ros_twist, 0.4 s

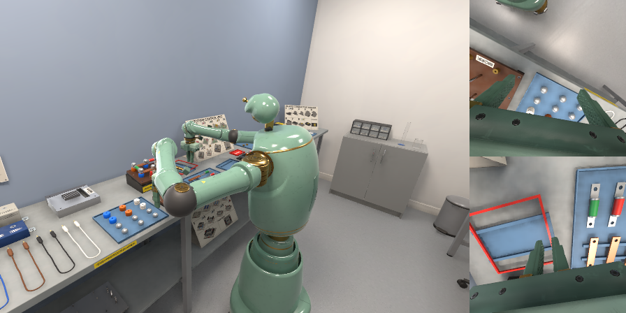R 616 -135 78, 0 0 -100, -99 10 0, 15. L 433 331 123, 1 0 -100, -1 100 0, 110. Base. Camera -80 966 627, 32 -87 -37, -93 -37 7

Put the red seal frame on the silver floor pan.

right_twist: {linear: {x: 0.003, y: 0.003, z: -0.062}, angular: {x: 0.00, y: 0.00, z: 0.00}}
right_gripper: {position: 0.015}
left_twist: {linear: {x: 0.000, y: 0.000, z: 0.000}, angular: {x: 0.00, y: 0.00, z: 0.00}}
left_gripper: {position: 0.110}
cmd_vel: {linear: {x: 0.000, y: 0.000}, angular: {z: 0.000}}
